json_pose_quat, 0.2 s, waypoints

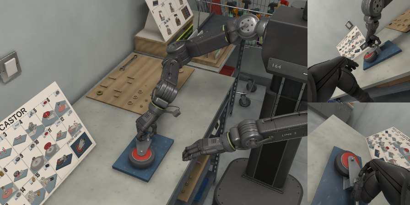R 553 -399 62, 0 0 -100, 91 -42 0, 12, tips 14 22 91, 14 57 92, 5 36 61, -8 35 52, -18 33 47. L 588 -168 117, 12 -27 -96, -41 87 -29, 81, tips 13 10 103, 18 -89 104, 3 -90 105, -11 -90 102, -24 -88 86. Base. Camera 1316 101 938, -68 -41 -61, -52 85 0
{"right": {"position": [0.553, -0.399, 0.062], "rotation": [0.002, -0.843, -0.538, -0.001], "gripper": 0.012, "thumb": [0.014, 0.022, 0.091], "index": [0.014, 0.057, 0.092], "middle": [0.005, 0.036, 0.061], "ring": [-0.008, 0.035, 0.052], "little": [-0.018, 0.033, 0.047]}, "left": {"position": [0.588, -0.168, 0.117], "rotation": [0.031, -0.215, 0.965, -0.144], "gripper": 0.081, "thumb": [0.013, 0.010, 0.103], "index": [0.018, -0.089, 0.104], "middle": [0.003, -0.090, 0.105], "ring": [-0.011, -0.090, 0.102], "little": [-0.024, -0.088, 0.086]}, "base": [0.000, 0.000, 0.000]}

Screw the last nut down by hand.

{"right": {"position": [0.552, -0.398, 0.065], "thumb": [0.014, 0.023, 0.091], "ring": [-0.008, 0.034, 0.055], "little": [-0.018, 0.033, 0.050]}, "left": {"position": [0.588, -0.167, 0.117]}}
